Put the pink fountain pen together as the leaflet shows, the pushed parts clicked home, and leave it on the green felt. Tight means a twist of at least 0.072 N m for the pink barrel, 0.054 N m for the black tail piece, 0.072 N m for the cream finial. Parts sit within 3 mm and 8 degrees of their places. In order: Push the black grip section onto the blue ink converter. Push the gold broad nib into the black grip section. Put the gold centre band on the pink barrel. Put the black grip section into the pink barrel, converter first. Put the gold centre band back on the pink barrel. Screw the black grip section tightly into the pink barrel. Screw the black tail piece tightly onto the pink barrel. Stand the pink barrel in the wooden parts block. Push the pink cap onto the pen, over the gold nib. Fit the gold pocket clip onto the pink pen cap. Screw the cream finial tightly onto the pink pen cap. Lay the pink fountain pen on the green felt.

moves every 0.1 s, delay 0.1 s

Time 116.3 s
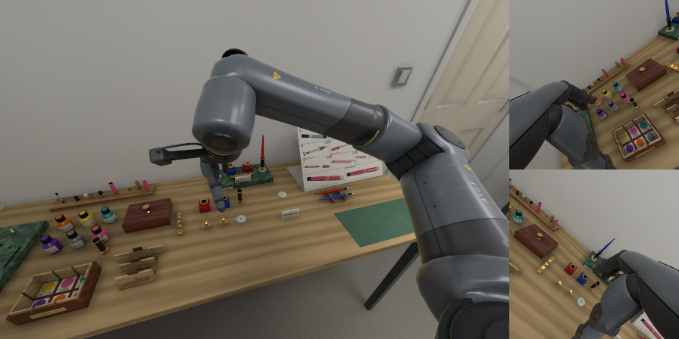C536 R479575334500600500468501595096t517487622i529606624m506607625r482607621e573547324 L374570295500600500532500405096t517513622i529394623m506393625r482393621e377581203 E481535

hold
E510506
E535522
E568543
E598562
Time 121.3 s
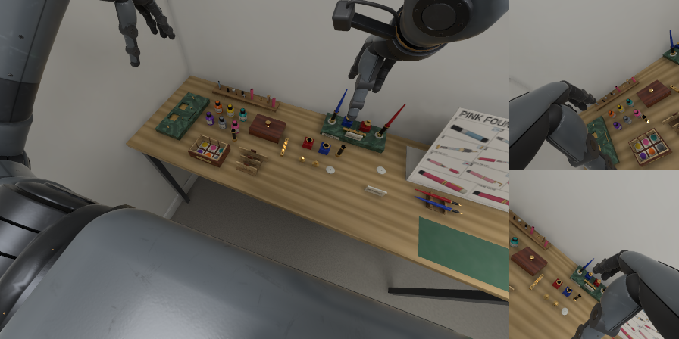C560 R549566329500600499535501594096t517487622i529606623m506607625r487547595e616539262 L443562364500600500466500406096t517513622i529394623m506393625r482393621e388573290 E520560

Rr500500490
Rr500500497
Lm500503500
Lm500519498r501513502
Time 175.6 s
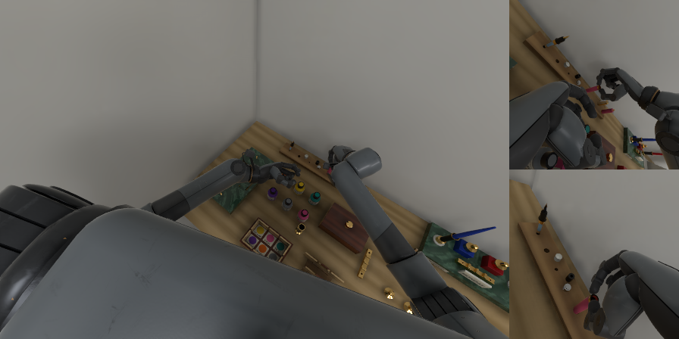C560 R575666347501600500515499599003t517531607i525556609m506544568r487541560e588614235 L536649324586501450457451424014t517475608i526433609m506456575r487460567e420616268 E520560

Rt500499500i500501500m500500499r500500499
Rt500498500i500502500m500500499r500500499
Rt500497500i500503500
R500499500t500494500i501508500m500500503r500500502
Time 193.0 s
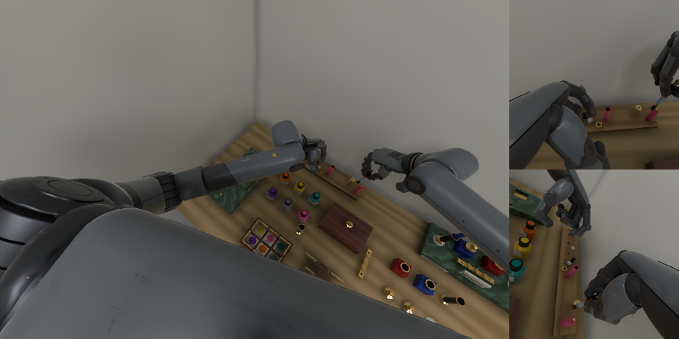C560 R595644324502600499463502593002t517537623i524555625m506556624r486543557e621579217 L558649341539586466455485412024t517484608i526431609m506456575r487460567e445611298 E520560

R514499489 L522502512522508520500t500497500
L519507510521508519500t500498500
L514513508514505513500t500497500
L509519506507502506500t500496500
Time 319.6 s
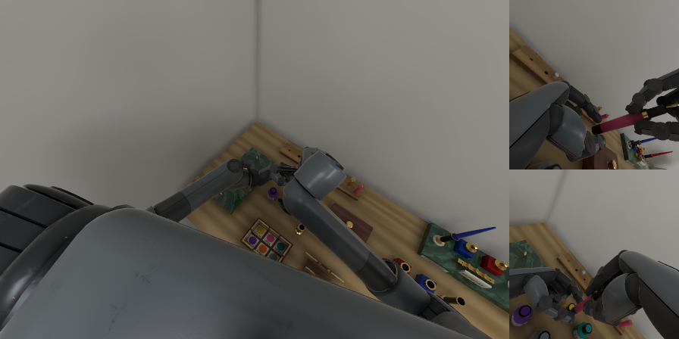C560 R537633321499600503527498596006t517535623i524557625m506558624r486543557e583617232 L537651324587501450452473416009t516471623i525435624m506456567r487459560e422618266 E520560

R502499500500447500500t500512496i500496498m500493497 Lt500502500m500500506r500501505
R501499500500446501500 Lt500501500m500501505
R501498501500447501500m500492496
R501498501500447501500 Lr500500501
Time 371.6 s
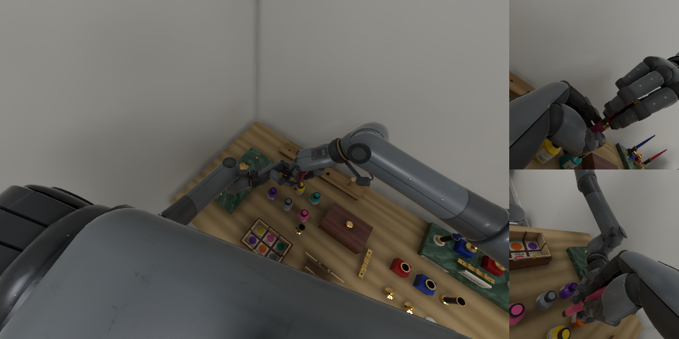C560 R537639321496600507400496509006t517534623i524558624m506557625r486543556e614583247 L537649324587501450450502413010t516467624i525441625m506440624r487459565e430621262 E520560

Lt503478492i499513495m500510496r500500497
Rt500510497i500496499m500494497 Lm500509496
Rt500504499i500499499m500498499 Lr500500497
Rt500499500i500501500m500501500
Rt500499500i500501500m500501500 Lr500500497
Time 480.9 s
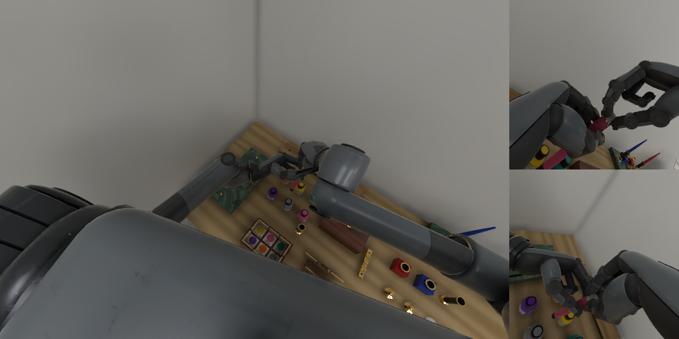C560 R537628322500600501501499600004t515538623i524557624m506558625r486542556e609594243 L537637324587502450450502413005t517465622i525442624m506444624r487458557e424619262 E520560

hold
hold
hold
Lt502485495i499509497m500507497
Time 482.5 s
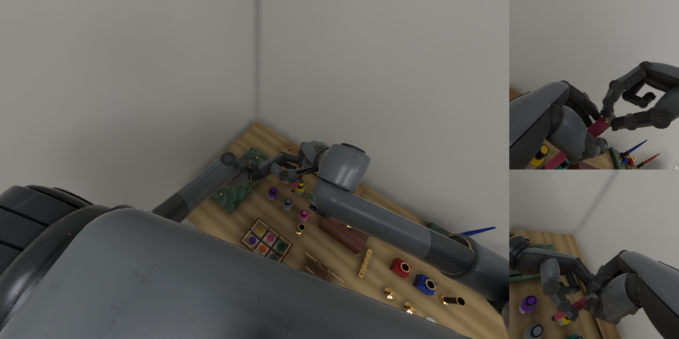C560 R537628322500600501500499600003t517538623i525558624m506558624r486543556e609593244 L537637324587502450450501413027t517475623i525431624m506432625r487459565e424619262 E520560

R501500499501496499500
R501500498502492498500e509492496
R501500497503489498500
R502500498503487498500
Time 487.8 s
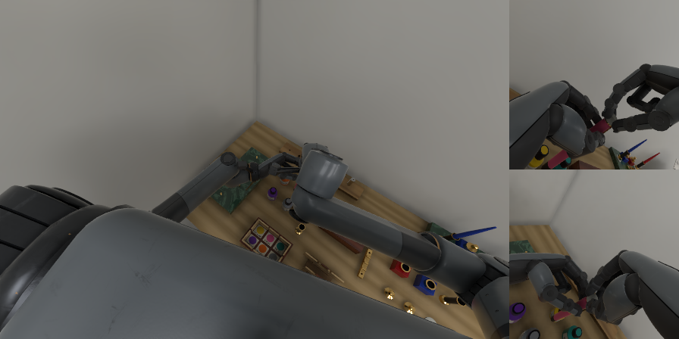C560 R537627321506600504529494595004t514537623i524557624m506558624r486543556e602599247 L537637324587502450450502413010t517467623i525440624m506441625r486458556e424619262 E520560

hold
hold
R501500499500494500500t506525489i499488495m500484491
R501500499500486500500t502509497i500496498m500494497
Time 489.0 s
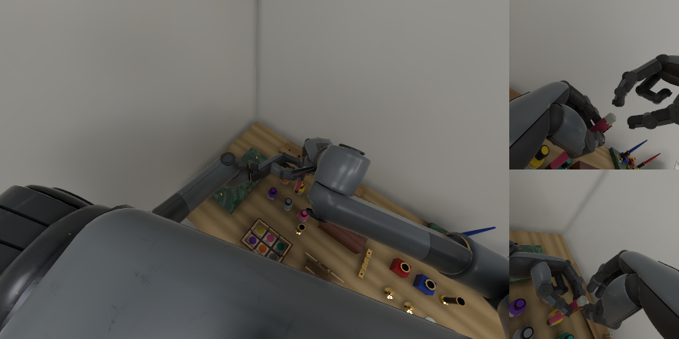C560 R539621321505600505509494599023t516528623i525567625m506568625r487541559e608594245 L537637324587502450450502413010t517467623i525440624m506441625r486458556e424619262 E520560

R526497494497515504500t501497500r500499505
R530502494497515503500r500500504
R533507493498513502500m500499500
R536511491499510502500r500500502
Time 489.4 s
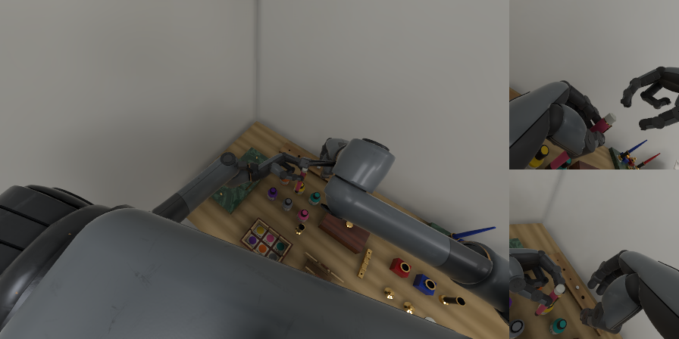C560 R551620318501600500530499595032t517523623i526571625m506572625r487540565e610594239 L537637324587502450450502413010t517467623i525440624m506441625r486458556e424619262 E520560

R539515489499508501500e516487466
R540517488500506500500
R535515490500504500500
R526511492500503500500
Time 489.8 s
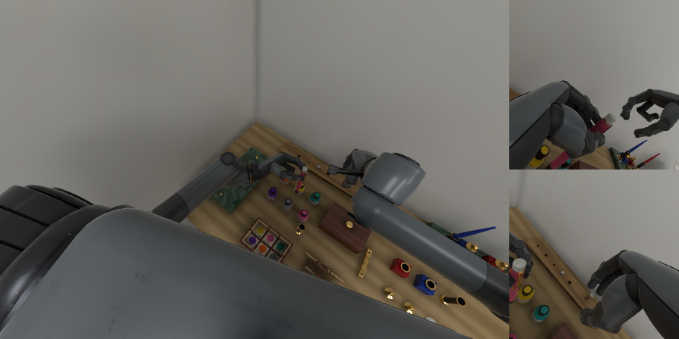C560 R567627313499600499541501591032t517523623i526571625m506571625r487540567e617589225 L537637324587502450450502413010t517467623i525440624m506441625r486458556e424619262 E520560

R514506496500502499500
R504502499
hold
hold
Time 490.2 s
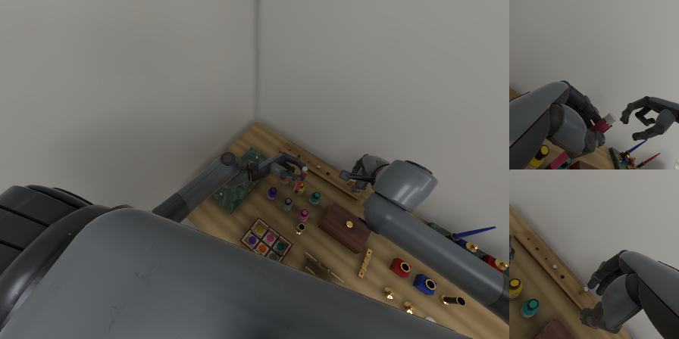C560 R573629312500600499543501591032t517523623i526571625m506571625r487540567e618586218 L537637324587502450450502413010t517467623i525440624m506441625r486458556e424619262 E520560

R500500500
hold
L499499500500500501500
L493494502500497508500
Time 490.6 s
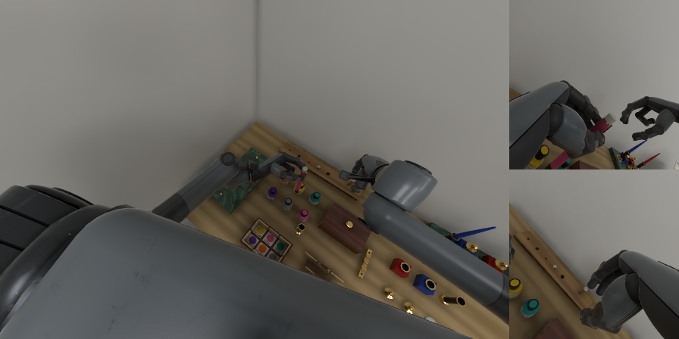C560 R573629312500600499543501591032t517523623i526571625m506571625r487540567e618586218 L537637324587502450450502413010t517467623i525440624m506441625r486458556e424619262 E520560

L488489504500493515500
L486488503500492516500e459475517
L487487502501493514500e477486502
L489488503501493513500e501504476
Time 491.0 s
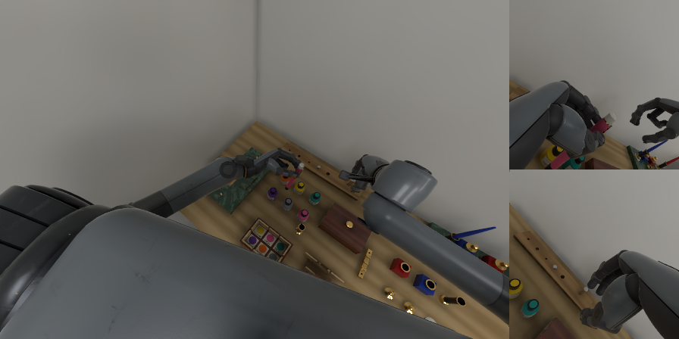C560 R573629312500600499542500591032t517523623i526571625m506571625r487540567e619586218 L532633325589520458459493409010t517467623i525440624m506441625r486458556e411612267 E520560

L487495506501491517500e517514463
L482501510501489522500e521513466
L478506513501488525500
L477508514501487526500
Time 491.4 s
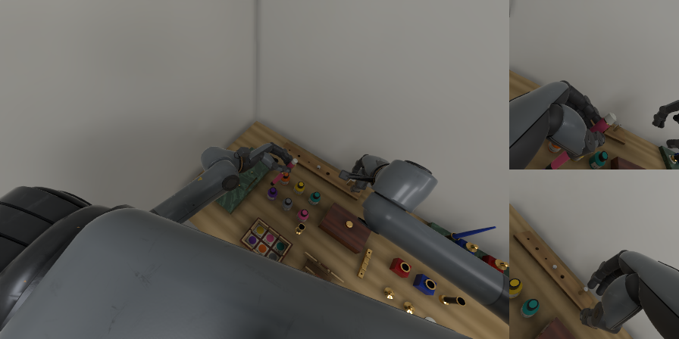C560 R572629312500600499543500591032t517523623i526571625m506571625r487540567e618586219 L524632329584546471475485404010t517467623i525440624m506441625r486458556e414615255 E520560

L478510513501487526500e524510491
L479510513500488526500e523510499
L480510513500488526500e518508509
L480511513501488526500
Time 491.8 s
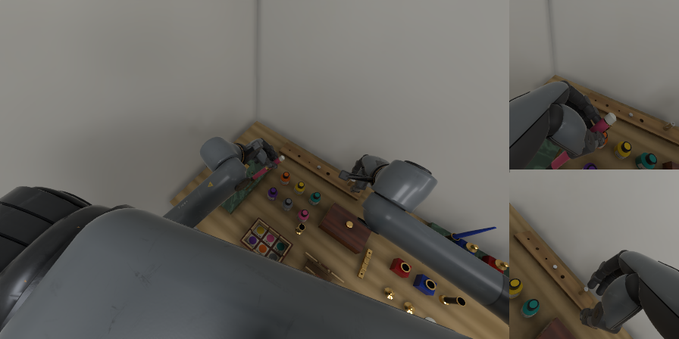C560 R573629312500600499543501591032t517523623i526571625m506571625r487540567e618586218 L514637335565575486501481402010t517467623i525440624m506441625r486458556e423619251 E520560

L480511513501488526500
L480511513501488527500
L481512513500488526500
L481512513500488526500
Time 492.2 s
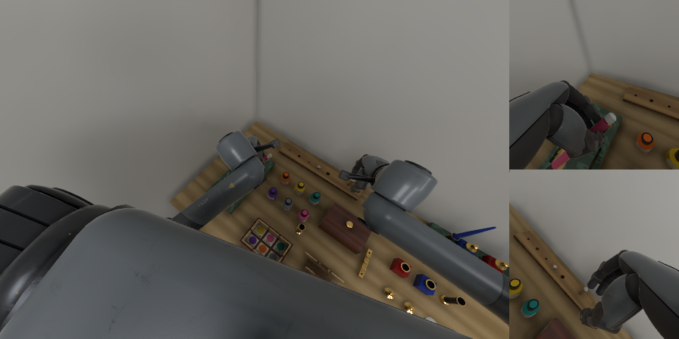C560 R573629312500600499543500591032t517523623i526571625m506571625r487540567e619586218 L505642341533594497525488404010t517467623i525440624m506441625r486458556e430621259 E520560

L483511512500489524500
L486509510500491520500
L491506506500495513500
hold
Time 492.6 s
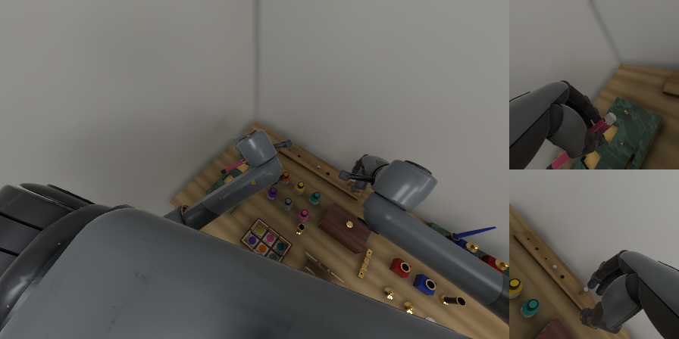C560 R572629312500600499543501591032t517523623i526571625m506571625r487540567e618586218 L497646346502600500541499409010t517467623i525440624m506441625r486458556e436622268 E520560

L499501500
hold
hold
hold
Re495508497
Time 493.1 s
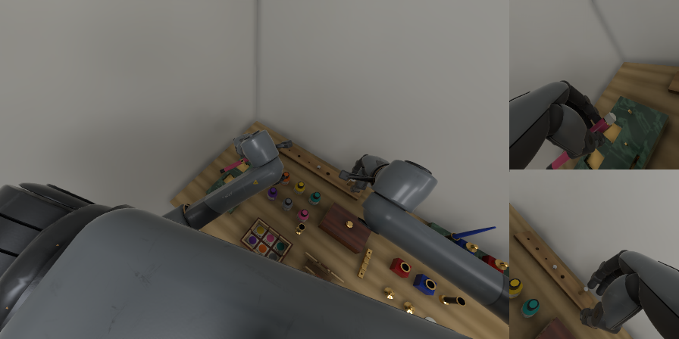C560 R573629312500600499543500591032t517523623i526571625m506571625r487540567e618586218 L496647346500600500542500409010t517467623i525440624m506441625r486458556e437622270 E520560

R499500500e486523493
Re478532490
Re473534490
Re470534490
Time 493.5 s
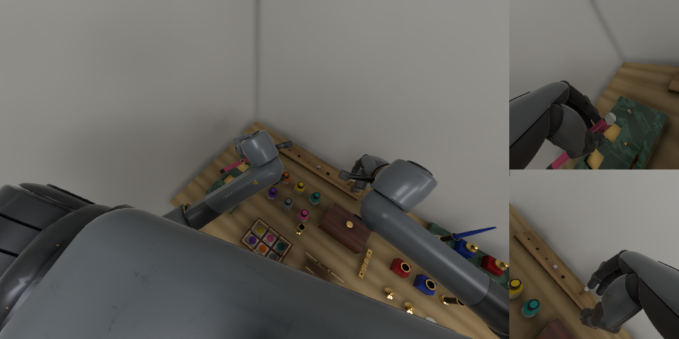C560 R572629312500600499542501591032t517523623i526571625m506571625r487540567e613594216 L496647346500600500542500409010t517467623i525440624m506441625r486458556e437622270 E520560

Re468532492
Re465530493
Re463528495
Re465523496
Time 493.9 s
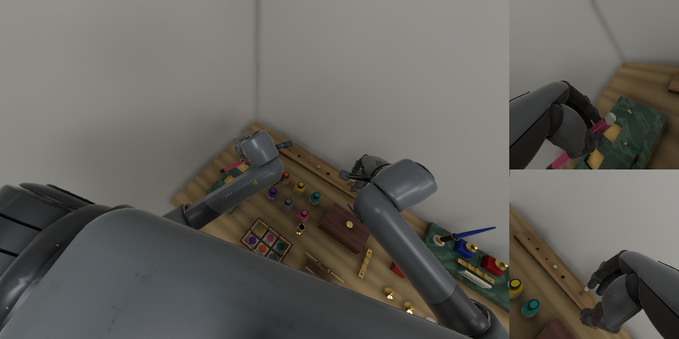C560 R572629312500600499543501590032t517523623i526571625m506571625r487540567e599608212 L496647346500600500542500409010t517467623i525440624m506441625r486458556e437622270 E520560

hold
hold
hold
B500500499
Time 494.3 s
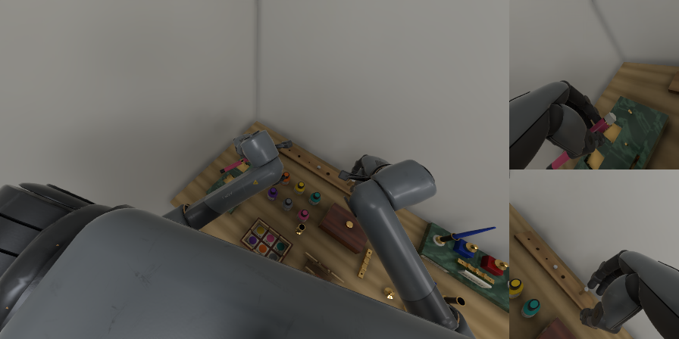C560 R573629312500600499543500590032t517523623i526571625m506571625r487540567e590614211 L496647346500600500542500409010t517467623i525440624m506441625r486458556e437622270 E520560

B499500495
B498500489
R500500499 B496500482
B495500475
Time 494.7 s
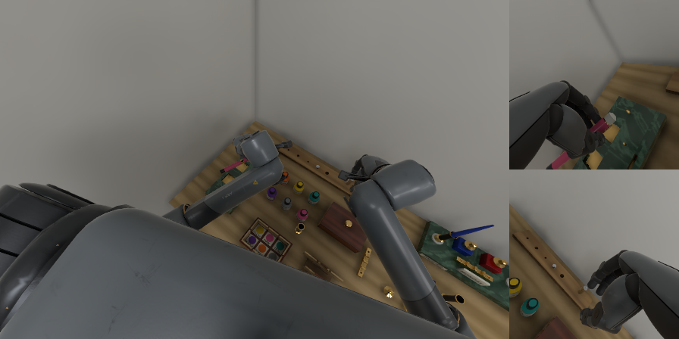C560 R573629312500600499543500590032t517523623i526571625m506571625r487540567e590614211 L496647346500600500542500409010t517467623i525440624m506441625r486458556e437622269 E520560

L501499499 B494500469
B493500464
R500500499 B492500459
R500500499 B491500453
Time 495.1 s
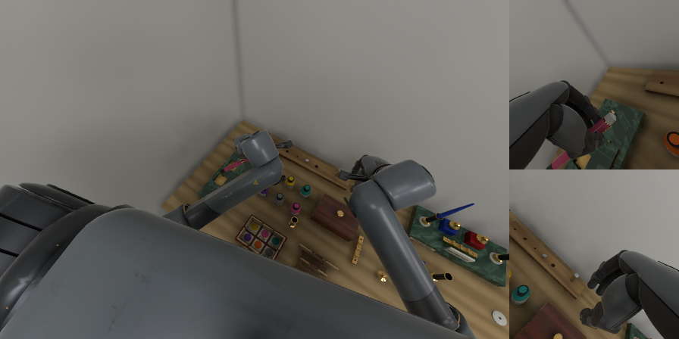C560 R573629312500600499543500590032t517523623i526571625m506571625r487540567e590614211 L496647346500600500542500409010t517467623i525440624m506441625r486458556e437622270 E520560

L501499499 B490501448
B488501443
B487501439
B487501435
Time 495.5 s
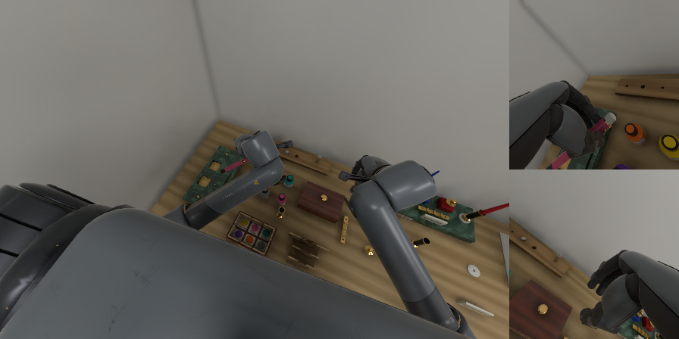C560 R573629311500600499543500590032t517523623i526571625m506571625r487540567e590614210 L497647346500600500542500409010t517467623i525440624m506441625r486458556e437622269 E520560

R500499499 L500500500 B486501430
B485501427
B485501423
R500500499 B485501421
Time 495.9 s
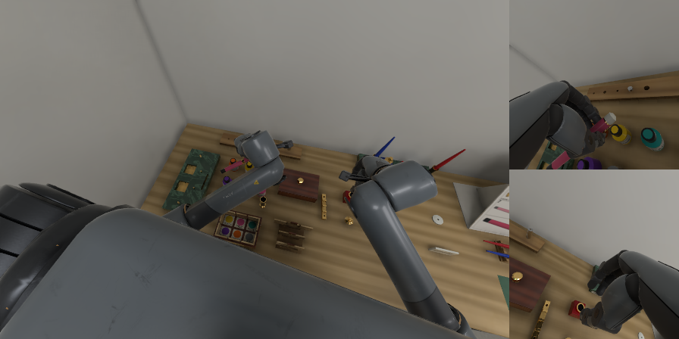C560 R573629311500600499543500590032t517523623i526571625m506571625r487540567e590614210 L497647346500600500542500409010t517467623i525440624m506441625r486458556e437622270 E520560

B484501419
B483502417
B483502415
B483502415
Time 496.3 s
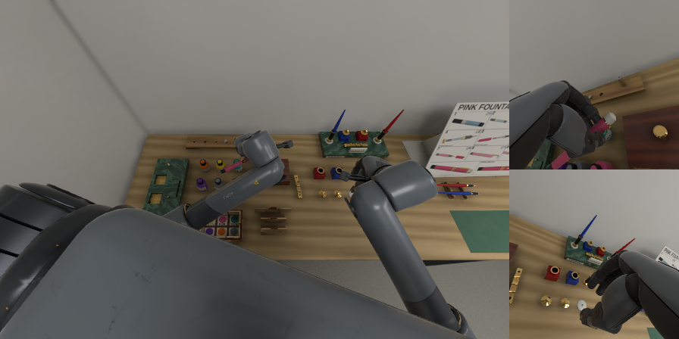C560 R573629311500600499543500590032t517523623i526571625m506571625r487540567e590614210 L497647346500600500542500409010t517467623i525440624m506441625r486458556e437622270 E520560

B483502416
B483502416
B483502418
B483502418
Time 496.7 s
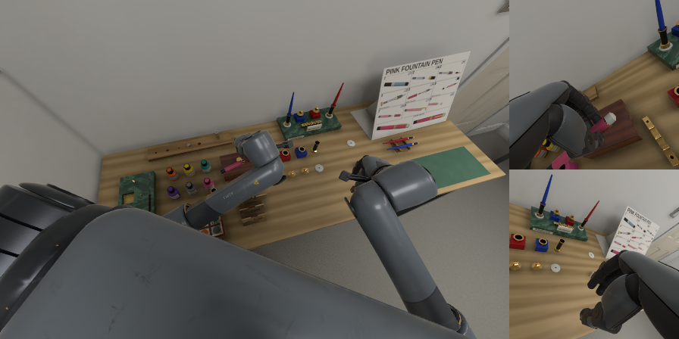C560 R573629311500600500543500590032t517523623i526571625m506571625r487540567e590614210 L497647346500600500542500409010t517467623i525440624m506441625r486458556e437622270 E520560

B484502420
B485502423
B485502426
B485502428
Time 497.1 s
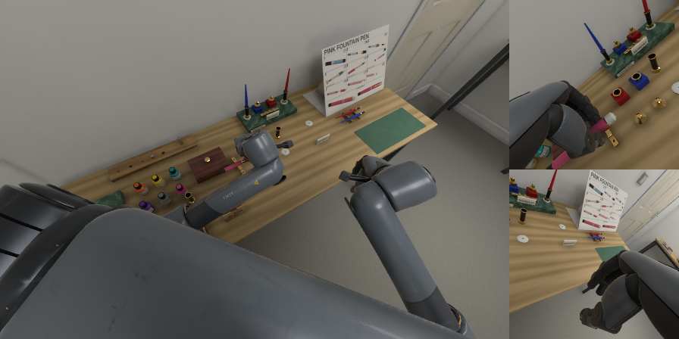C560 R573629311500600500543500590032t517523623i526571625m506571625r487540567e590614211 L497647346500600500542500409010t517467623i525440624m506441625r486458556e437622270 E520560

B486502432
B487502435
B488501440
B489501443
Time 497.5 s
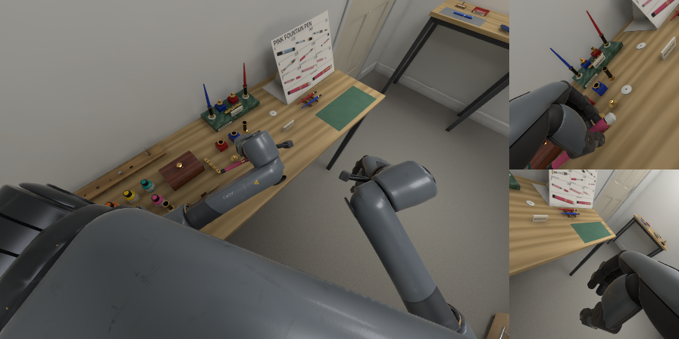C560 R573629311500600500543500590032t517523623i526571625m506571625r487540567e590614211 L497647346500600500542500409010t517467623i525440624m506441625r486458556e437622270 E520560

R499500501 L499500500 B490501448
B491501452
B492501458
B493501464
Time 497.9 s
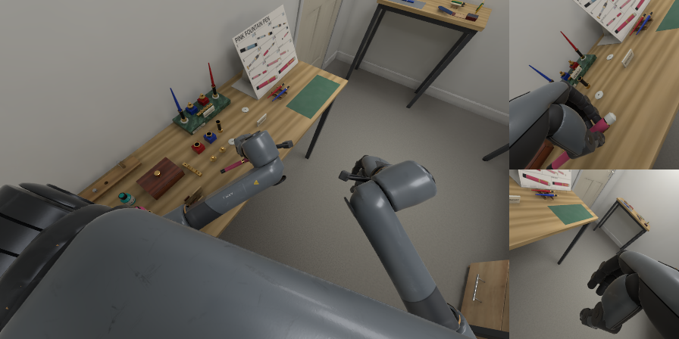C560 R573629311500600500543500590032t517523623i526571625m506571625r487540567e590614211 L497647346500600500542500409010t517467623i525440624m506441625r486458556e437622270 E520560

B494501470
L499500501 B495501475
B497501481
R499500500 B498501488
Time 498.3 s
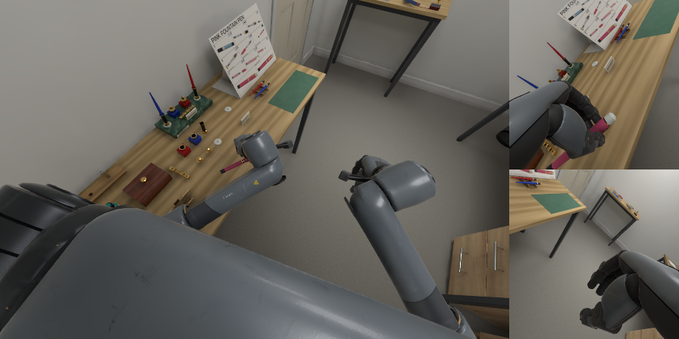C560 R573629311500600500543500590032t517523623i526571625m506571625r487540567e590614211 L496647346500600500542500409010t517467623i525440624m506441625r486458556e437622270 E520560

R499500501 L499500500 B499501494
B503501497
B510501498
B518501495
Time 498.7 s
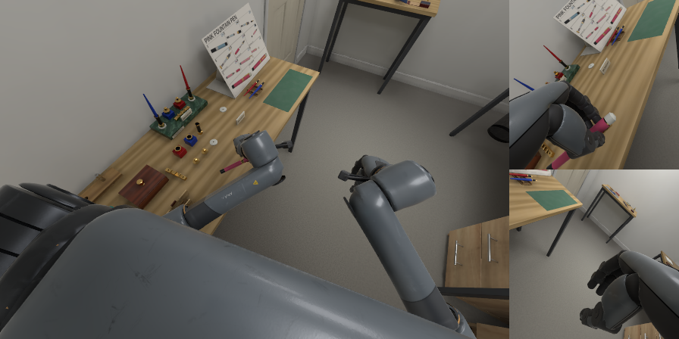C560 R573629312500600500543500590032t517523623i526571625m506571625r487540567e590614211 L496647346500600500542500409010t517467623i525440624m506441625r486458556e437622270 E520560

B526501491
B534500486
B541500483
B549499482
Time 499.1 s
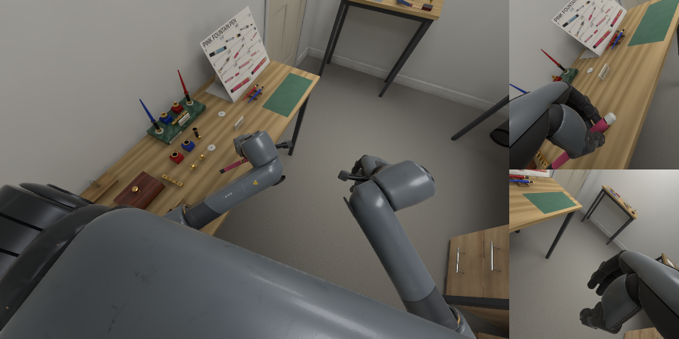C560 R573629312500600500543500590032t517523623i526571625m506571625r487540567e590614211 L496647346500600501542500409010t517467623i525440624m506441625r486458556e437622270 E520560

B555499482
B559498482
B563498483
B566498483
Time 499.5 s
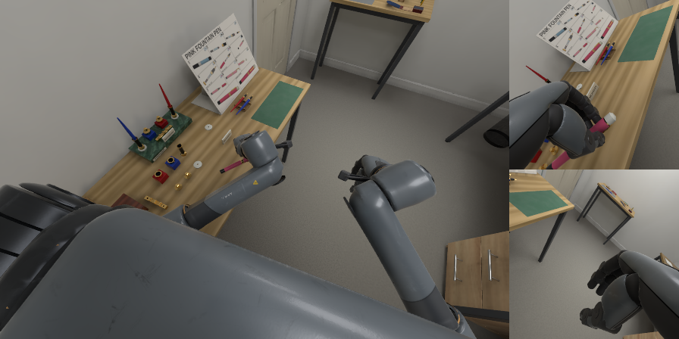C560 R573629312500600500543500590032t517523623i526571625m506571625r487540567e590614211 L496647346500600500542500409010t517467623i525440624m506441625r486458556e437622270 E520560

B568498484
B570497485
B570497486
Lt505473489i499515494m500516492 B569497488
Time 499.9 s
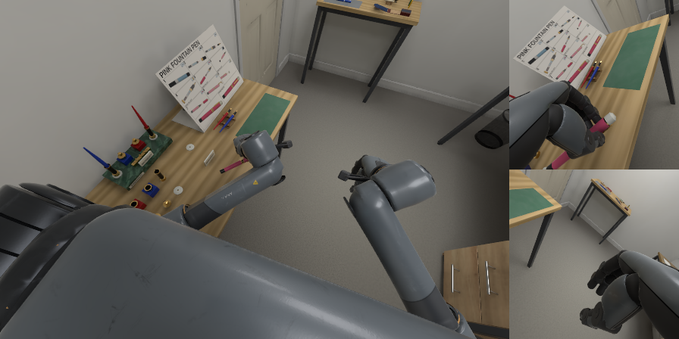C560 R573629312500600500543500590032t517523623i526571625m506571625r487540567e590614211 L496647346500600500542500409010t517467623i525440624m506441625r486458556e437622270 E520560

B567498491
B563498492
B559498493
B555498493
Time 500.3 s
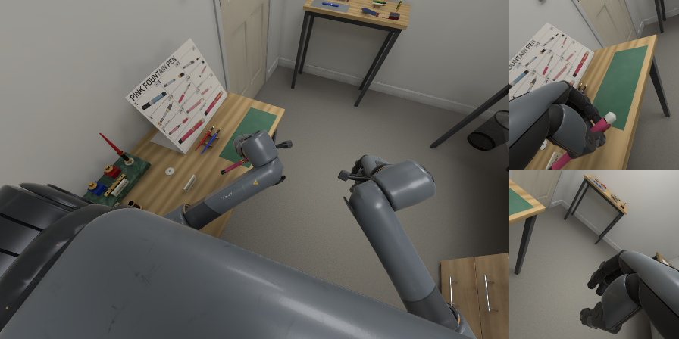C560 R572629311500600499543501590032t517523623i526571625m506571625r487540567e590614210 L496647346500600500542500409009t518467623i525440624m506442624r486458556e436622269 E520560

B549498495
B541499496
B534499498
B527499499
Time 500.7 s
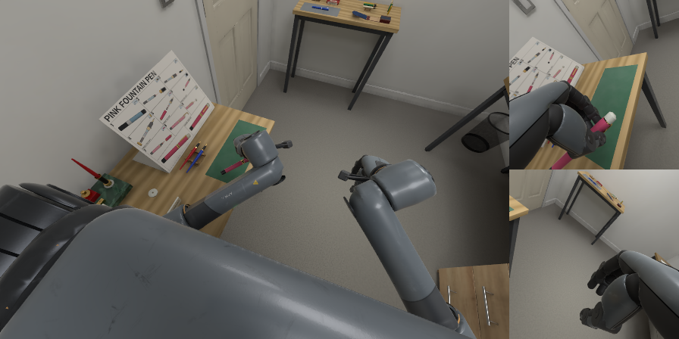C560 R572629311500600499543501590032t517523623i526571625m506571625r487540567e589614210 L496647346500600500542500409009t518467623i525440624m506442624r486458556e436622268 E520560

Lt502472488m500514493 B519499499
B510499500
hold
hold
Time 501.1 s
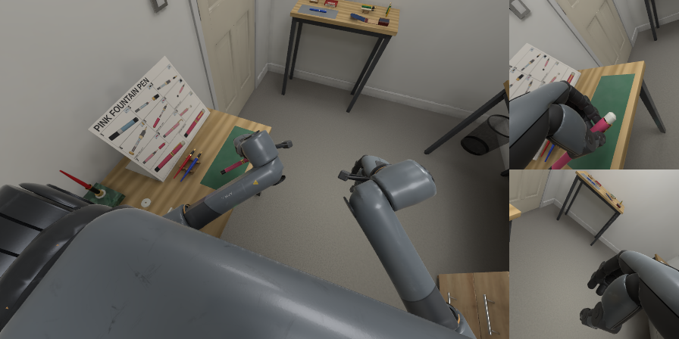C560 R572629311500600499543501590032t517523623i526571625m506571625r487540567e590614210 L496647346500600500542500409009t517467623i525440624m506442625r486458556e436622269 E520560

hold
hold
hold
hold
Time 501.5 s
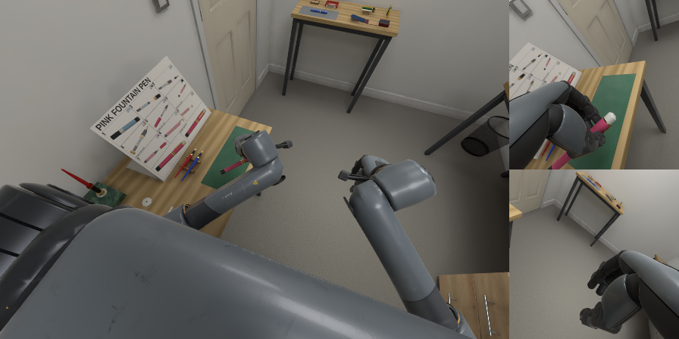C560 R573629312500600500543500590032t517523623i526571625m506571625r487540567e590614211 L496647346500600500542500409009t517467623i525440624m506442625r486458556e437622270 E520560

hold
hold
hold
hold
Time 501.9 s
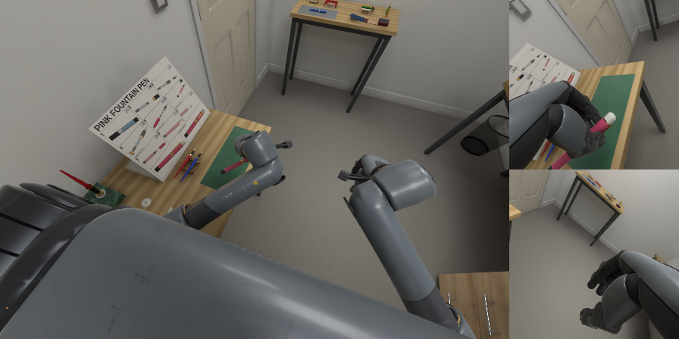C560 R573629312500600500543500590032t517523623i526571625m506571625r487540567e590614211 L496647346500600500542500409009t517467623i525440624m506442625r486458556e437622270 E520560

B500500500
L498503505500497500500
L493509514500491500500
L488515523499486501500
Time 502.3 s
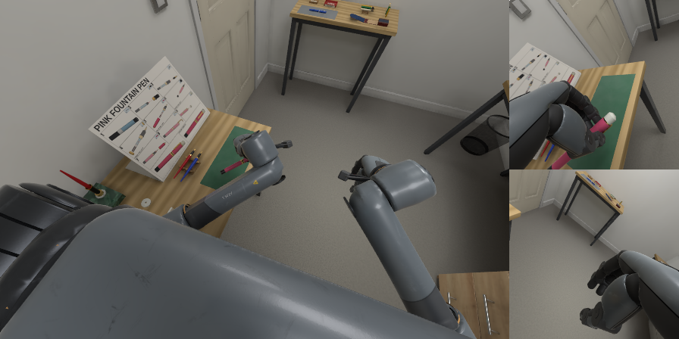C560 R572629312500600500543500590032t517523623i526571625m506571625r487540567e590614211 L496647347500600500543500410009t517467623i525440624m506442625r486458556e437622270 E520560

L485520530499482501500
L483522534500479501500
L483523535500479501500e514494526
L483523534499479501500e510491532
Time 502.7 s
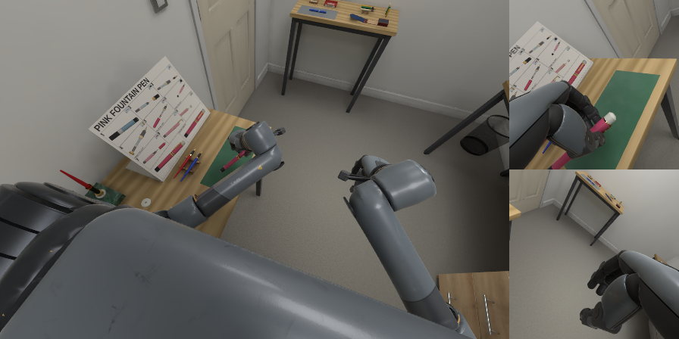C560 R572629312500600500543500590032t517523623i526571625m506571625r487540567e590614211 L490656359499600499565500424009t517467623i525440624m506442625r486458556e444621276 E520560

L482522535500478501500e514489531
L484522531500480500500
L488522524500485500500
L491522517500490501500
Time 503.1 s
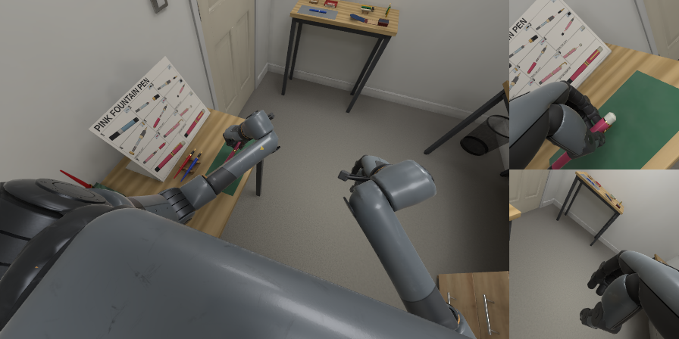C560 R573629312500600500543500590032t517523623i526571625m506571625r487540567e590614211 L483666374499600497586499448009t517467623i525440624m506442625r486458556e451617288 E520560

L496521508500495501500
L498519502
L499515500
L500510500
